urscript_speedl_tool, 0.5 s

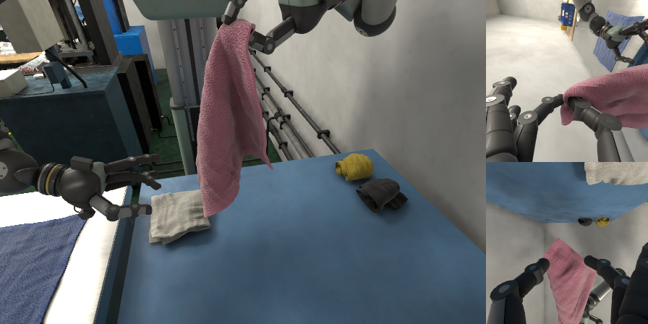R -193 350 339, 95 31 3, -5 8 99, 50, tips 0 -35 145, 23 102 130, 0 33 147, -23 102 129. L -8 59 362, -84 21 -50, 18 98 11, 1, tips 0 9 145, 23 -78 145, 0 -9 148, -23 -77 145. Base. Camera 1378, -1 62 78, 100 2 0

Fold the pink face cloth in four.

speedl(in_tool([-0.002, -0.020, 0.003, -0.13, -0.14, 0.12]), a=5) # right
rq_move(153) # right
set_thumb([0.000, 0.000, 0.000]) # right
set_index([0.000, 0.000, 0.000]) # right
set_middle([0.000, 0.000, 0.000]) # right
set_ring([0.000, 0.000, 0.000]) # right
speedl(in_tool([0.005, -0.004, -0.004, 0.00, 0.03, 0.02]), a=5) # left
rq_move(255) # left
set_thumb([0.000, 0.000, 0.000]) # left
set_index([0.000, 0.000, 0.000]) # left
set_middle([0.000, 0.000, 0.000]) # left
set_ring([0.000, 0.000, 0.000]) # left
set_base([0.000, 0.000, 0.000])
